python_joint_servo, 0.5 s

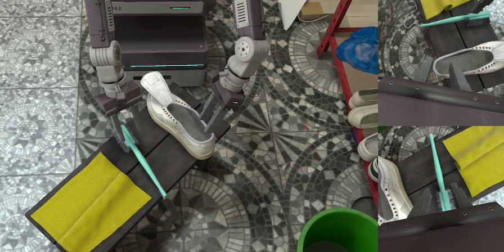R joints -8 43 91 23 23 139, 576 -78 102, 37 20 -91, 48 -88 0, 48. L joints 6 44 79 33 47 72, 585 138 155, 29 -37 -88, -95 -19 -23, 41. Torso joints 73. Camera 1273 -50 1332, -50 10 -86, 8 99 7
right.servo_j([-0.132, 0.759, 1.595, 0.398, 0.406, 2.432])
right.gripper.move(0.048)
left.servo_j([0.107, 0.761, 1.375, 0.580, 0.824, 1.253])
left.gripper.move(0.041)
torso.move(0.073)

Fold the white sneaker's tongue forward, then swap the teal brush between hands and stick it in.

right.servo_j([-0.133, 0.757, 1.601, 0.403, 0.398, 2.425])
right.gripper.move(0.051)
left.servo_j([0.085, 0.698, 1.445, 0.646, 0.814, 0.841])
left.gripper.move(0.045)
